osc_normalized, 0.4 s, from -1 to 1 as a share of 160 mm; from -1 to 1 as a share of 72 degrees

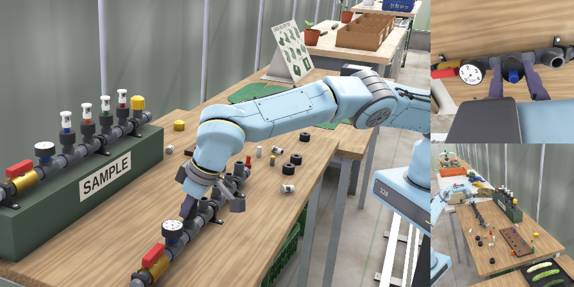R 808 86 86, 25 -23 -94, -67 -74 0, 32. Base. Camera 1078 882 571, -35 -86 -37, -93 36 5

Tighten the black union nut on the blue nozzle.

[0.010, -0.005, 0.000, 0.000, 0.001, -0.064, 0.33, 0.000, 0.000, 0.000]
